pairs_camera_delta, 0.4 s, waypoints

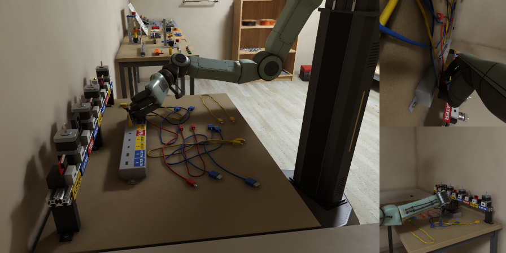R -198 -44 996, -85 52 -1, 23 36 -90, 0, tips 20 44 128, 25 68 132, 8 55 75, -13 51 68. Base. Camera 434, -1 -90 -43

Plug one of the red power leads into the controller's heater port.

position x=-1 y=+4 z=+2 rotation rx=+0.1 ry=+0.0 rz=+0.2 grip=+1 thumb thumb_x=+6 thumb_y=+21 thumb_z=-13 index index_x=+5 index_y=-23 index_z=-16 middle middle_x=+0 middle_y=+0 middle_z=+0 ring ring_x=+0 ring_y=+1 ring_z=-1
